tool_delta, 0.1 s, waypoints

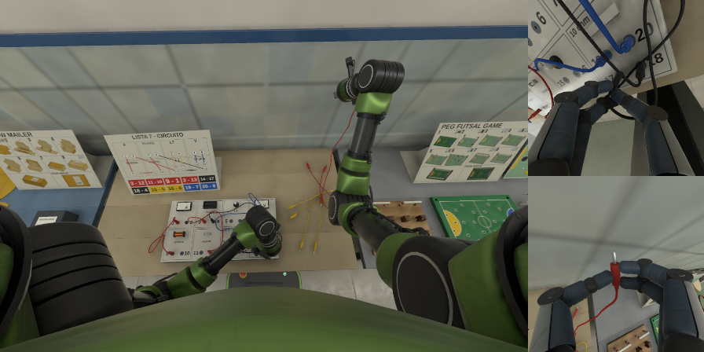R 315 475 593, 46 55 70, 83 -55 -12, 6, tips 0 -12 128, 12 12 131, -12 11 130. L -22 822 111, -30 95 -6, 79 22 -57, 0, tips 0 1 143, 12 -13 145, -12 1 145. Base. Head 0 62. Camera 905, 0 88 47, 100 0 0

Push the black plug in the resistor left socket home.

R499505487500500500494t500504498i500496498m500495498 L500502504501500500501t500475483i500521490m500520487 B500499500
